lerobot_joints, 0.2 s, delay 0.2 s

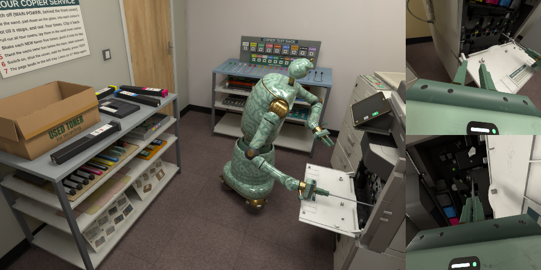R joints -4 28 13 94 -7 22 -63, 532 -452 598, 100 0 -2, -2 0 -100, 4. L joints 80 35 -103 124 -5 -65 -75, 529 -9 675, 73 -59 -35, -63 -78 0, 28. Torso joints 94. Base. Camera 330 -1739 1629, -36 79 -50, 91 41 0
{"right_j1.pos": -3.6, "right_j2.pos": 27.6, "right_j3.pos": 12.9, "right_j4.pos": 94.0, "right_j5.pos": -7.4, "right_j6.pos": 21.6, "right_j7.pos": -63.4, "right_grip.pos": 3, "left_j1.pos": 80.3, "left_j2.pos": 34.7, "left_j3.pos": -103.5, "left_j4.pos": 123.9, "left_j5.pos": -4.7, "left_j6.pos": -65.5, "left_j7.pos": -74.6, "left_grip.pos": 25, "t1.pos": 93.6, "forward.pos": 0.0, "left.pos": 0.0, "turn_left.pos": 0.0}

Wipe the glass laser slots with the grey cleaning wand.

{"right_j1.pos": -12.1, "right_j2.pos": 27.9, "right_j3.pos": 15.2, "right_j4.pos": 98.8, "right_j5.pos": -3.6, "right_j6.pos": 22.4, "right_j7.pos": -66.1, "right_grip.pos": 0, "left_j1.pos": 80.3, "left_j2.pos": 34.7, "left_j3.pos": -103.5, "left_j4.pos": 123.8, "left_j5.pos": -4.6, "left_j6.pos": -65.4, "left_j7.pos": -74.6, "left_grip.pos": 25, "t1.pos": 93.8, "forward.pos": 0.0, "left.pos": 0.1, "turn_left.pos": 0.0}
